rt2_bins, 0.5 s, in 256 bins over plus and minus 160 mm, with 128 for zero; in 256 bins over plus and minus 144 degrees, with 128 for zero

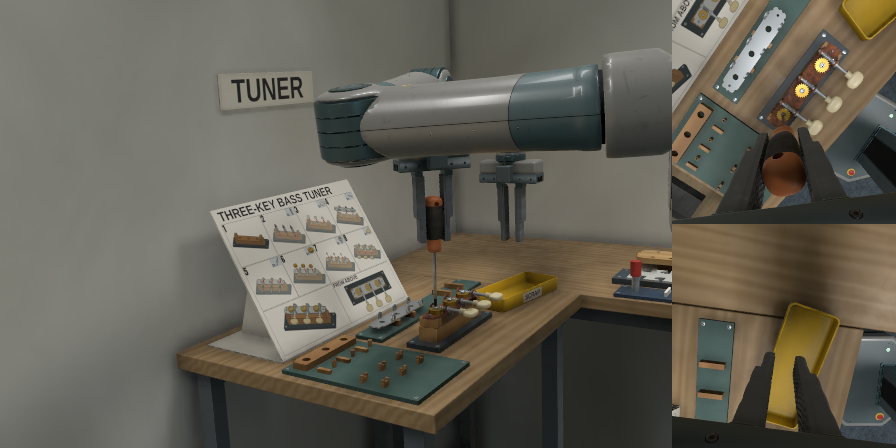R 472 -411 128, -1 0 -100, -99 15 1, 22. L 523 -61 201, 0 1 -100, -79 -61 -1, 33. Base. Camera 67 1153 475, 47 -86 -19, -88 -46 -6

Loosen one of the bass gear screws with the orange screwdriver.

0 128 128 128 128 128 128 211 127 129 128 128 128 74 209 128 128 128
